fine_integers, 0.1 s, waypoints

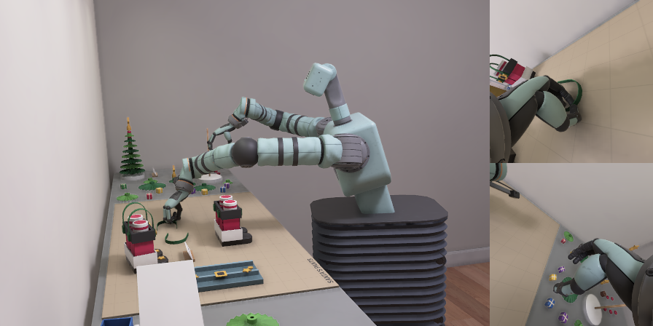R 567 -178 194, 8 3 -100, 100 0 8, 53, tips 12 7 104, 18 72 105, 3 73 105. L 693 168 5, 0 0 -100, -51 -86 0, 0, tips 15 -31 90, 16 -43 91, 5 -36 62. Base. Camera 312 1755 539, 8 -98 -20, -100 -7 -3
56692,-17850,19417,21947,21880,1238,5313,1245,653,10445,1802,7191,10538,296,7261,10538,69336,16826,480,30254,-8355,-34,0,1487,-3141,9040,1613,-4278,9139,539,-3647,6205,0,0,0

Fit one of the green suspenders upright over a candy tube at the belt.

56689,-17854,19420,22062,21800,1253,5351,1254,663,10441,1799,7210,10537,300,7280,10540,69283,16846,4978,30237,-8495,-110,10,1506,-3609,8767,1708,-3631,8805,547,-3658,5646,25,17,-1
